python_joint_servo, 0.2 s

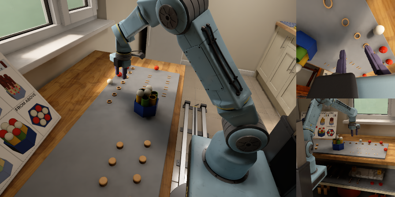R joints -2 35 -39 95 6 68 -123, 539 -214 105, 0 -1 -100, 86 -52 1, 43. Torso joints 430. Base. Camera 291 450 495, 15 -80 -59, -97 -24 8
arm.servo_j([-0.034, 0.615, -0.679, 1.660, 0.105, 1.194, -2.142])
arm.gripper.move(0.043)
torso.move(0.430)
base.move(0.000, 0.000, 0.000)

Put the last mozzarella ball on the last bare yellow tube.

arm.servo_j([0.025, 0.731, -0.651, 1.494, 0.122, 1.258, -2.107])
